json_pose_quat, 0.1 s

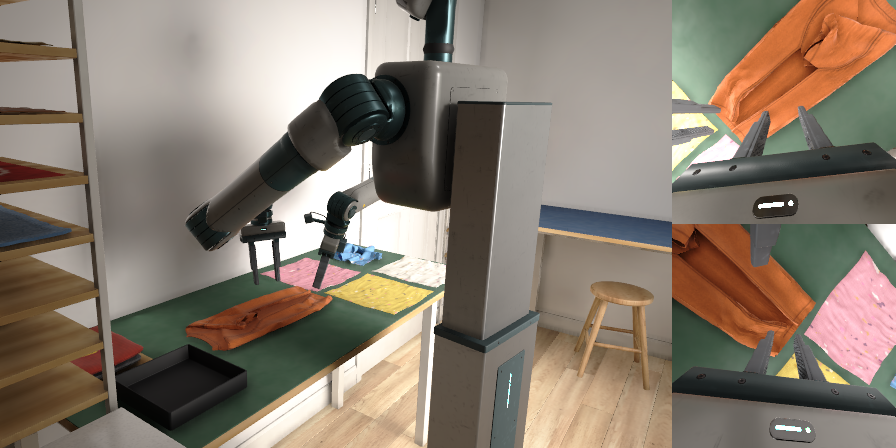R 485 -63 845, 32 4 -95, 59 -79 16, 38. L 558 79 866, -13 -1 -99, 42 91 -6, 53. Base. Camera -621 980 1396, 68 -69 -24, -71 -71 2
{"right": {"position": [0.485, -0.063, 0.845], "rotation": [0.031, 0.933, 0.320, 0.160], "gripper": 0.038}, "left": {"position": [0.558, 0.079, 0.866], "rotation": [0.062, -0.215, -0.975, 0.017], "gripper": 0.053}, "base": [0.000, 0.000, 0.000]}

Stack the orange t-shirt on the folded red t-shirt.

{"right": {"position": [0.477, -0.064, 0.842], "rotation": [0.016, 0.958, 0.222, 0.180]}, "left": {"position": [0.566, 0.035, 0.858], "rotation": [0.084, -0.117, -0.990, 0.011], "gripper": 0.047}}
